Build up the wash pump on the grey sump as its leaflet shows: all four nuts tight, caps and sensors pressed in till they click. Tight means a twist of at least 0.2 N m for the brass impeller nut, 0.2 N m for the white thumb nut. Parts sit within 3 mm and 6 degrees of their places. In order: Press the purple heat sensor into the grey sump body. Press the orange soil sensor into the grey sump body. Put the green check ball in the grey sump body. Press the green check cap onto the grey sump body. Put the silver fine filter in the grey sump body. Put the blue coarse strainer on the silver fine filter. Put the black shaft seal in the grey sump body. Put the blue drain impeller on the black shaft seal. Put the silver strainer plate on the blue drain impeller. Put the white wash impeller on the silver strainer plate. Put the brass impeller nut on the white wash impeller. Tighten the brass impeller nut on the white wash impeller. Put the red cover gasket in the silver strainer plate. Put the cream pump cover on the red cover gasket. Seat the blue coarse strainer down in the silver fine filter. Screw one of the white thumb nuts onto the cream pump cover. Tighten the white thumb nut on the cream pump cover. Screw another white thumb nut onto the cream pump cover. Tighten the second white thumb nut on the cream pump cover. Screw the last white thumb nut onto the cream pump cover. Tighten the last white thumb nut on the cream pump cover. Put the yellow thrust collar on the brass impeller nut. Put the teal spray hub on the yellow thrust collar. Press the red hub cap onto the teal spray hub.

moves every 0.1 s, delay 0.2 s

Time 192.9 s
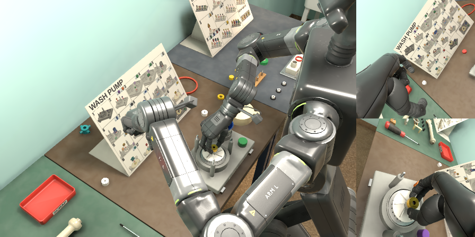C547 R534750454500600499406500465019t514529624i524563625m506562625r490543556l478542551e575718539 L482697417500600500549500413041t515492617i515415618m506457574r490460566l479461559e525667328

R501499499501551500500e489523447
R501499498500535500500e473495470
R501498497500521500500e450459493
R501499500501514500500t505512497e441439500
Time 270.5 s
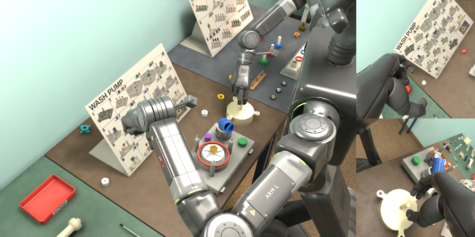C547 R567754517500600500477500403028t515526624i524568625m506569625r490540566l479539560e626667575 L482697418500600500549500413041t515492617i515415618m506457574r490460566l479461559e524668328

R500516500t500503500i500499500m500498500r500500499e495509500
R500512500t500500501r500500501l500500501e497507500
R500506500t500501500
Rt500505499i500497500m500497499r500500499l500500499
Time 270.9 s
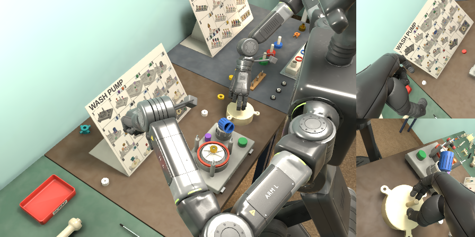C547 R567762517500600500477500403024t515528624i524567625m506567625r490540566l479539559e623671575 L482697418500600500549500413041t515492617i515415618m506457574r490460566l479461559e524668328

Rt500501500i500501500m500499500r500500499l501500500
Rt500501500i500499500m500498500r501500500
Rt500502501i500496501m500496501r500500501
Rt500503500i500496500
Rt500504500i500495500m500495500
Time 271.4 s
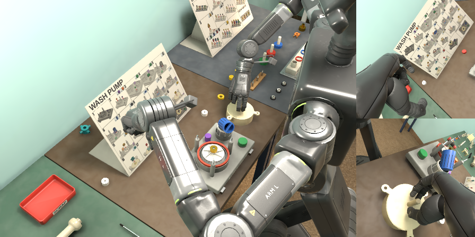C547 R567762517500600500477500403020t515530624i524566625m506564625r491540566l479539560e623671575 L482697418500600500549500413041t515492617i515415618m506457574r490460566l479461559e524668328

Rt500505500i500494500m500494500
Ri500495500m500495500
Rt500504500i500494500m500495500
Rt500499500i500494500
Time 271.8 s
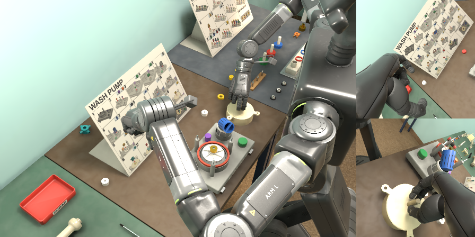C547 R567762517500600500477500403009t515535624i524559626m506558626r490540566l479539560e623671575 L482697418500600500549500413041t515492617i515415618m506457574r490460566l479461559e524668328

Ri500494500m500499500
Rt500505499i499498499m500497499
Rt501511497i499499498m500496498r500500498l500500498
R500497500t501512497r500500497l500500497
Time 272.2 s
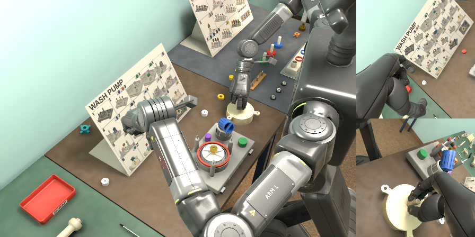C547 R567762517500600500477500403006t515534625i524554626m506555626r490540566l479539560e623671575 L482697418500600500549500413041t515492617i515415618m506457574r490460566l479461559e524668328

R500494500i499496499m500495498r500500497
R500490500r500500497l501500497
R500487499i499494498m499494497r500500497
R500485499t500509497r500500497l501501498
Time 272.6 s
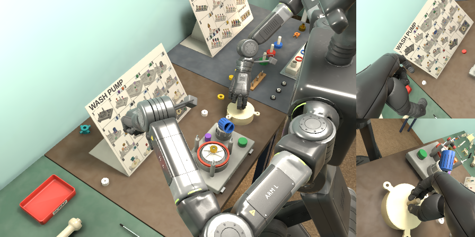C547 R567761517500600500477500403004t516537624i524556626m507556626r490540563l479539557e624670575 L482697418500600500549500413041t515492617i515415618m506457574r490460566l479461559e524668328

R500485500t500510497r500500497l500500498
R501490500t500511496i499494498m500494497l500500498
Rt500512496r500501497l500500498
Rl500501498
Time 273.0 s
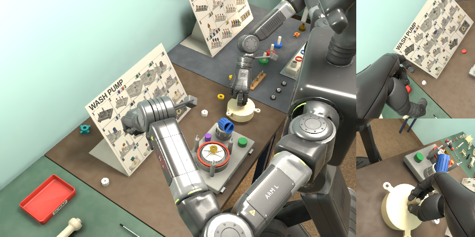C547 R567755517500600500477500403003t516537624i524555626m506555625r490540560l479540554e627669575 L482697418500600500549500413041t515492617i515415618m506457574r490460566l479461559e524668328

hold
R500497500
R500485500i498493497r499501499l500501499
R499470500
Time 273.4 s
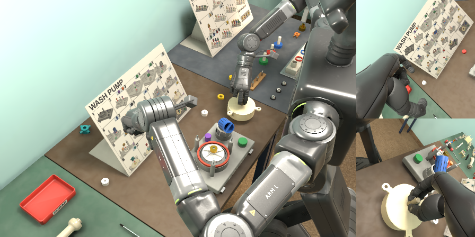C547 R567755517500600500477500403003t516537624i525555626m507555625r490541557l479540552e627669575 L482697418500600500549500413041t515492617i515415618m506457574r490460566l479461559e524668328

R499457499
R498450496500499500500i498494498r500502499
R494451486500495499500
R487457475499489499500
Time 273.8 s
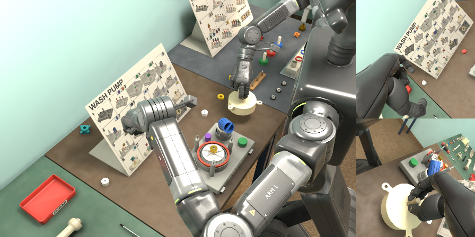C547 R566742517499600500477500403003t516537624i525555625m507555625r490542556l478541551e633667574 L482697418500600500549500413041t515492617i515415618m506457574r490460566l479461559e524668328

R480470464499485499500e447486504
R476482457499484500500
R474491453499484500500
R475495451498483500500
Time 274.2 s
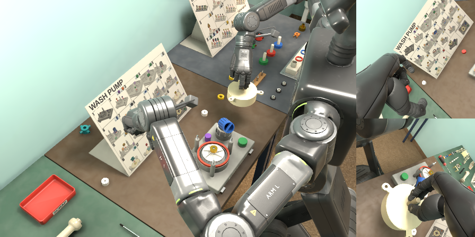C547 R561727506500600500493500400003t516537624i524555626m507555625r490543556l478541551e615662575 L482697418500600500549500413041t515492617i515415618m506457574r490460566l479461559e524668328

R475496451498483500500e426495481
R475496451499483500500e428496474
R476496452499483501500e434498469
R476496452498483501500e440502465
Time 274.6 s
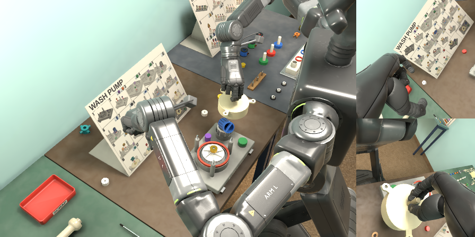C547 R550725486501600498516498401003t516537624i524555626m507555625r490543556l478541551e584660568 L482697418500600500549500413041t515492617i515415618m506457574r490460566l479461559e524668328

R476496453498484500500e444505460
R477497455499485500500e451504459
R481499460499486501500e459506460
R485502467499488501500e469509466
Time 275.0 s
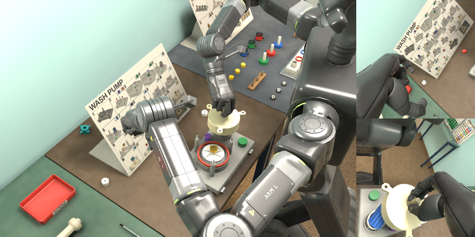C547 R540724466502600497539497408003t516537624i524555626m507555625r490543556l478541551e561661552 L481697417500600500549500413041t515492617i515415618m506457574r490460566l479461559e525668328

R490506479499493500500e481509477
R495514490499497500500e490510487
R499515497
R501514500
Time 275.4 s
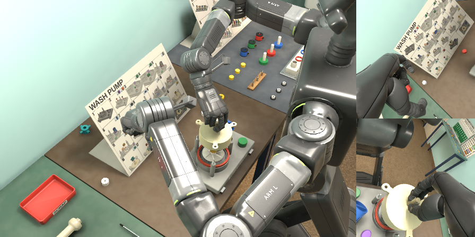C547 R534726454503600497552496414003t516537624i524555626m507555625r490543556l478541551e552664541 L481697417500600500549500413041t515492617i515415618m506457574r490460566l479461559e524668328

R502514501
R502514500
R501514500
R501514501
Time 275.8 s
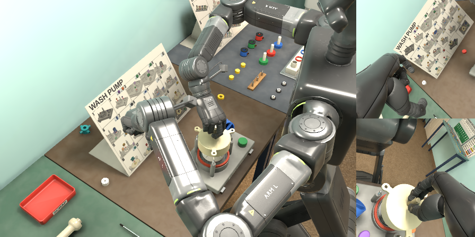C547 R533732454502600496552496415003t516537624i524555626m507555625r490543556l478541551e552668540 L482697418500600500549500413041t515492617i515415618m506457574r490460566l479461559e525667328

R501508501
hold
hold
hold
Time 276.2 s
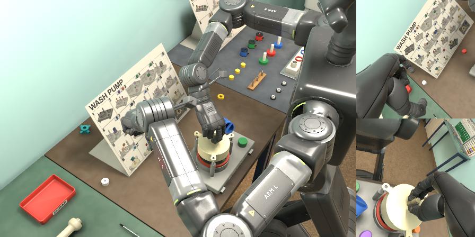C547 R533737454502600496552496415003t516537624i524555626m507555625r490543556l478541551e552671540 L481697417500600500549500413041t515492617i515415618m506457574r490460566l479461559e525667328

hold
hold
R502498501
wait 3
R502500501500500501500
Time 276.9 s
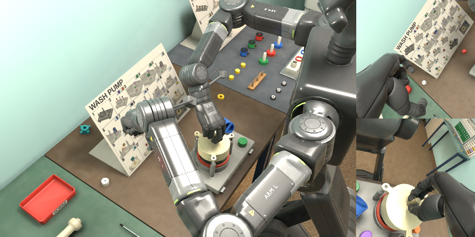C547 R534737454502600496552496415003t516537624i524555626m507555625r490543556l478541551e552671540 L481697417500600500549500413041t515492617i515415618m506457574r490460566l479461559e525667328

R503502502500500502500
R503502502i498493497
R503501501
R502501500
R501502500
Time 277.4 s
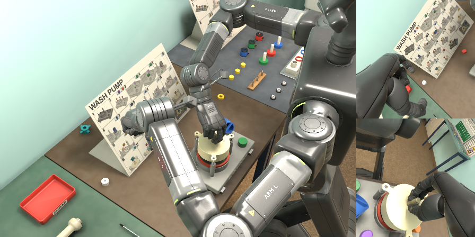C547 R534738454500600496552497415003t516537624i524555625m507555625r490543556l478541551e552671541 L482697417500600500549500413041t515492617i515415618m506457574r490460566l479461559e525667328

R501503501e499499499
R501502501
hold
R501499500
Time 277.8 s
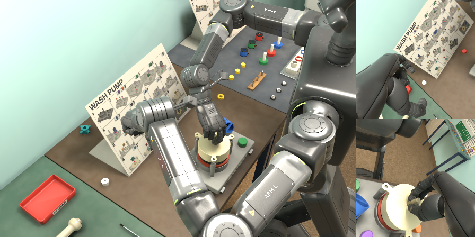C547 R534740454501600496552497415003t516537624i524555625m507555625r490543556l478541551e552671541 L481697417500600500549500413041t515492617i515415618m506457574r490460566l479461559e525668328

hold
hold
R502503501
R502508501
R502509501
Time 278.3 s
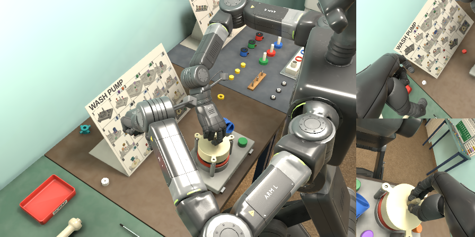C547 R534740454501600496552497415003t516537624i524555625m507555625r490543556l478541551e552671540 L481697417500600500549500413041t515492617i515415618m506457574r490460566l479461559e525668328

R501507500
hold
hold
R501499501
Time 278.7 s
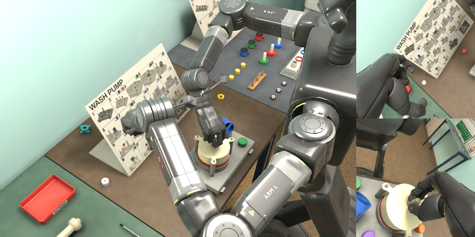C547 R534744454501600496552496415003t516537624i524555625m507555625r490543556l478541551e552674540 L481697417500600500549500413041t515492617i515415618m506457574r490460566l479461559e525668328

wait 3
Rt500506498i499496499m500497499
Rt500499500i500499500m500499500
Ri500501500m500501500
Rt500499500i500502500m500502500
Rt500498500i500502500m500503500
Rt500497500i500503500m500503500
Rt500492500i500509499m500510499r500498504l500500502
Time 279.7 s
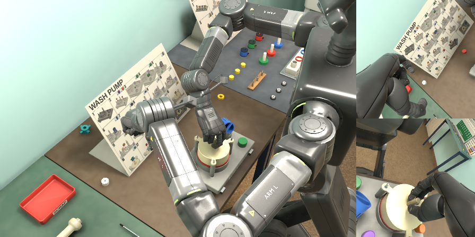C547 R534744454500600496552497415007t516535625i525558626m507556626r490543556l478541551e552674540 L481697417500600500549500413041t515492617i515415618m506457574r490460566l479461559e524668328

Rt500491500i499511499m500512499r500499503l500499503
Ri499508500m500509500r500498507l501498506
hold
Rm500500501r500500504l500500503
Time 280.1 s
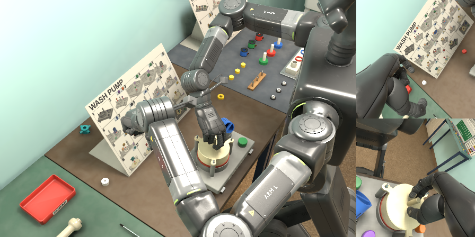C547 R534744454501600496552497415025t515527625i524567625m507567625r490542559l478541553e552674540 L482697417500600500549500413041t515492617i515415618m506457574r490460566l479461559e524668328

Rm500499500r500500502l500500502
R501496501r500500502l500500502
R501490501
R501481500
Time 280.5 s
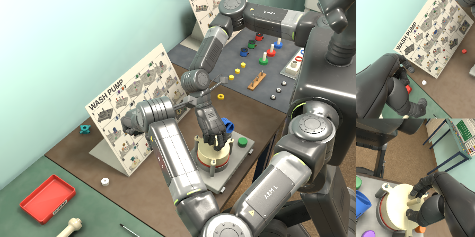C547 R534744454501600496552497415028t515525624i524569625m507568626r490541564l478540558e552674540 L481697417500600500549500413041t515492617i515415618m506457574r490460566l479461559e525668328

R499473500r500499501e499484501
R496472501496506503500t500495500i500505500m500506500e506484510
R491478503490517507500t500489500i500511500m500511500e519490525
R487486504486526512500t500485500i500515500m500515500e528497533
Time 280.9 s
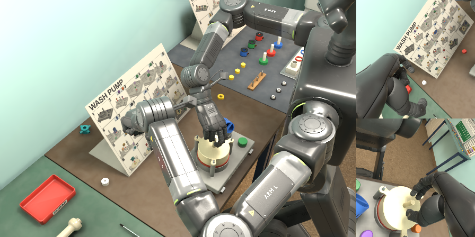C547 R533736454500600496552497414029t515525624i524569625m507568625r490540566l478539559e553668542 L481697417500600500549500413041t515492617i515415618m506457574r490460566l479461559e524668328

R485492504487529516500e527494529
R486494503489526515500i500505500e519486519
R490495501492519512500e509479508
R494498500495514509500e504481503
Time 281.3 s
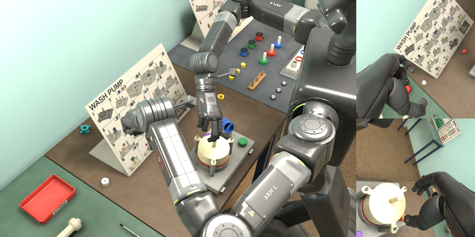C547 R527730455479596483520487403058t515511625i524584625m507583625r490540566l478540559e563665553 L482697418500600500549500413041t515492617i515415618m506457574r490460566l479461559e524668328

R495498499497511508500e503493503
R497499499497510507500e507519507 Le500500501
R495498500497512508500
R492499501497516511500
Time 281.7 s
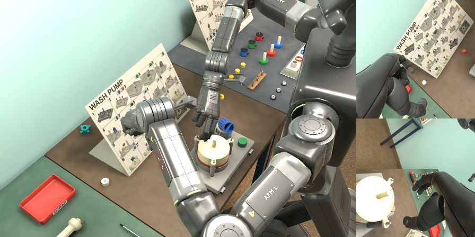C547 R523729454463591482503482402060t515510625i524584625m507584625r490540566l478540559e565663555 L481697417500600500549500413041t515492617i515415618m506457574r490460566l479461559e524668328

R489499501497520514500
R487498500498523517500
R484498499501527520500
R482498497503529521500
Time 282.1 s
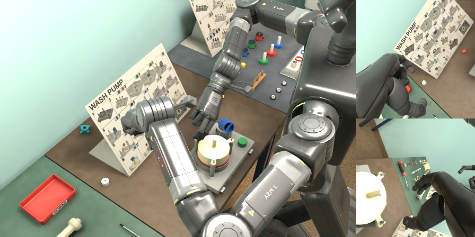C547 R519729454446584489484477404060t515509625i524584626m507584625r490540566l478540559e572689556 L482697418500600500549500413041t515492617i515415618m506457574r490460566l479461559e524668328

R481498496505530522500e496560456
R481498497507530521500e490548450
R481499497510529519500
R486498497509523515500
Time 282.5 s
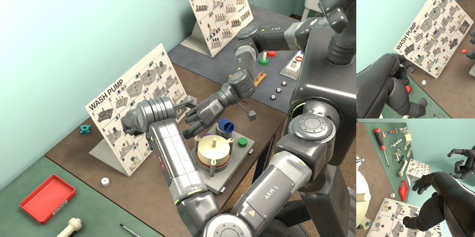C547 R510728454426565518455472415060t515509625i524584626m507584625r490540566l478540559e572713540 L482697417500600500549500413041t515492617i515415618m506457574r490460566l479461559e524669328

R493499498506513508500
hold
R501499501501501501500
hold
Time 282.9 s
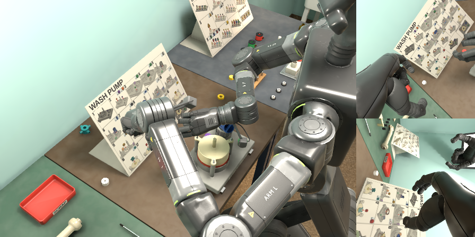C547 R505727454425550543438470427060t515509625i524584626m507584625r490540566l478540559e569720528 L481697417500600500549500413041t515492617i515415618m506457574r490460566l479461559e524668328

hold
R501500500 B499501498
B497503491
B493507479
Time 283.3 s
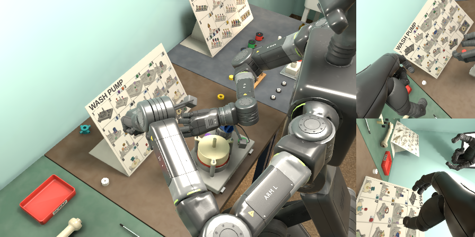C547 R505727454425549544438470427060t515509625i524584626m507584625r490540566l478540559e569720528 L482697418500600500549500413041t515492617i515415618m506457574r490460566l479461559e524668328

B488511467
B483514456
B480518446
B477521436
